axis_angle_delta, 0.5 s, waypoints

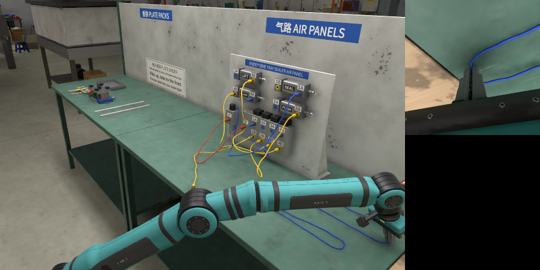R 1123 -307 874, 38 4 -92, -11 99 0, 3. Base. Camera 318 -902 1597, 25 88 -41, 96 -28 0

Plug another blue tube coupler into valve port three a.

position: 0.2 -0.1 -0.1; rotation: -0.78 -0.53 -0.33 0.1; gripper: 0.0
base: 0.0 0.0 0.0
